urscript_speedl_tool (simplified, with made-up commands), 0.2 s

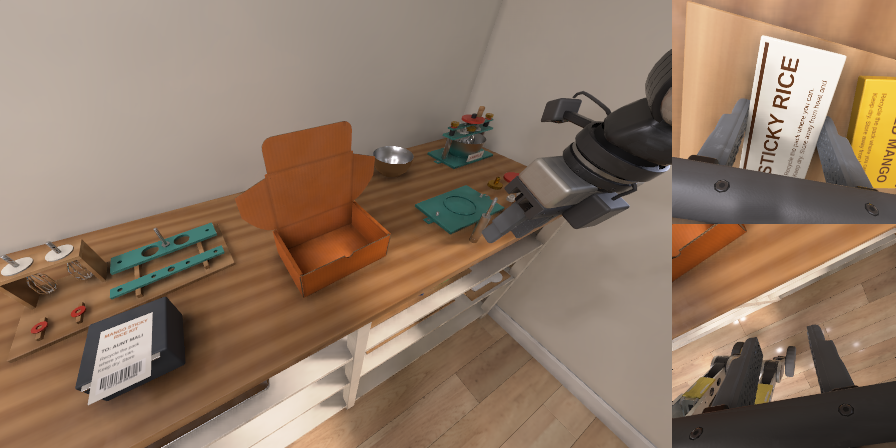R 245 237 249, -14 96 25, 96 7 27, 41. L -734 459 -4, -8 100 -4, -49 0 87, 57. Base. Head 0 42. Camera 484, 0 67 74, 100 0 0

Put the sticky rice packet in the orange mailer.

right: speedl(in_tool([0.000, 0.000, 0.000, 0.00, 0.00, 0.00]), a=5)
right: rq_move(161)
left: speedl(in_tool([0.003, 0.001, -0.040, 0.00, 0.00, 0.00]), a=5)
left: rq_move(127)
set_base([0.000, 0.000, 0.00])
set_head([0.00, 0.00])
